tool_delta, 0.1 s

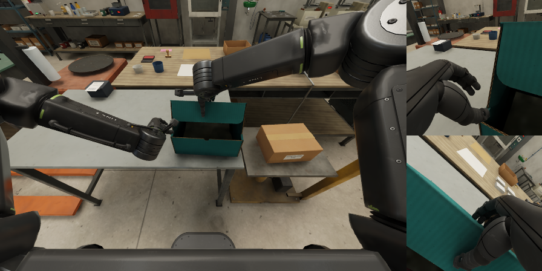R 2 340 430, 0 100 6, 6 -6 100, 64, tips 13 0 105, 17 77 105, 3 78 105, -10 74 102, -24 75 92. L -142 400 373, 33 79 51, 71 15 -69, 31, tips 13 -17 105, 20 -61 105, 5 -60 106, -8 -34 55, -18 -32 50. Base. Head 0 50. Camera 578, 0 77 64, 100 0 0

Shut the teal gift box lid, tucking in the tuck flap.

R500501501500500500485t500507500i500498500m500500500r500499500l500500500 L490482478498493512501t500500500i500500500m500500500r500500500l500500500 B500500500 E501500
